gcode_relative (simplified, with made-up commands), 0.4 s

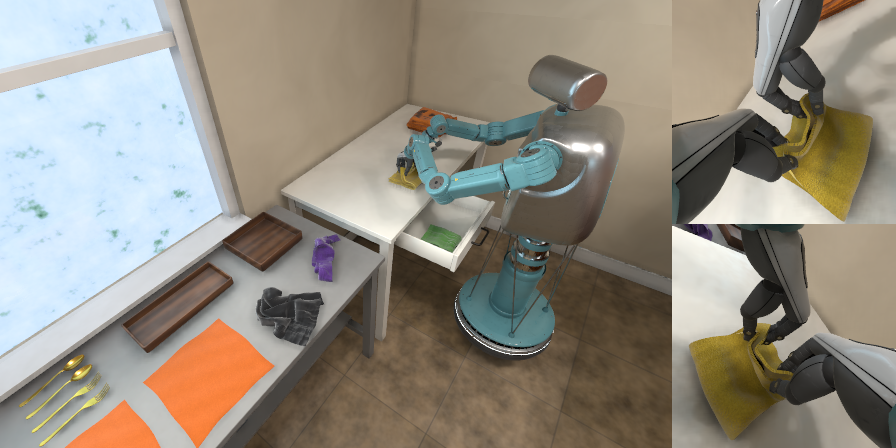R 609 -36 866, -5 -2 -100, 89 44 -5, 0, tips 18 40 124, 21 55 126, 6 53 124. L 609 48 862, -5 2 -100, -90 43 5, 0, tips 18 -40 123, 22 -57 126, 5 -52 124. Base. Camera -26 1337 1759, 49 -58 -65, -79 -61 -4

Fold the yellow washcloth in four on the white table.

T1 G91 G1 X13.9 Y0.1 Z-17.3 A-0.8 B2.0 C0.0 S0.0
T2 G91 G1 X13.6 Y0.0 Z-18.2 A0.8 B2.0 C-0.1 S0.0
